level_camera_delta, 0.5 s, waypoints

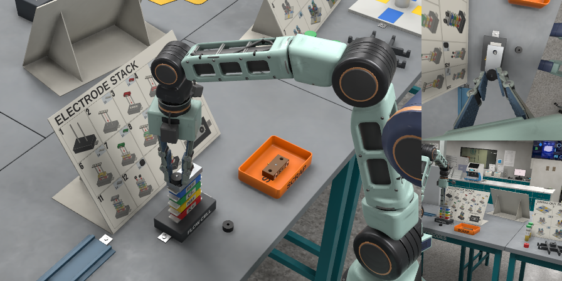R -63 1017 1037, 0 100 0, 97 0 -23, 24. Base. Camera 1182, 1 67 75, 100 -1 0

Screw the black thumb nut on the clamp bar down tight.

R501500499500626500492 B500500500
